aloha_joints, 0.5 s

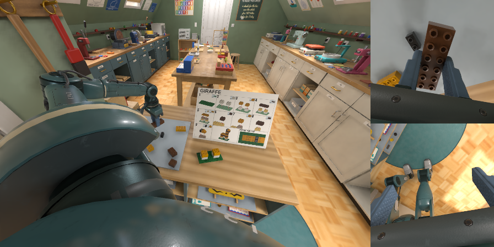R joints -24 133 30 118 -55 72 -137, 379 -263 316, 0 0 -100, 0 -100 0, 110. L joints 82 98 -103 90 91 -69 -3, 300 598 97, 0 0 -100, -9 100 0, 30. Torso joints 459. Base. Head 50 41. Camera 83 65 574, 48 58 -66, 77 -64 0
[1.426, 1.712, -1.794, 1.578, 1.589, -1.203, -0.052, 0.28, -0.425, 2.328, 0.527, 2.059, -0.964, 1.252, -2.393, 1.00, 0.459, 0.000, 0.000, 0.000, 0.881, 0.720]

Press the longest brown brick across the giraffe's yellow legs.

[1.394, 1.575, -1.724, 1.832, 1.487, -1.252, 0.134, 0.00, -0.425, 2.327, 0.527, 2.059, -0.964, 1.252, -2.393, 1.00, 0.459, 0.000, 0.000, 0.000, 0.878, 0.721]
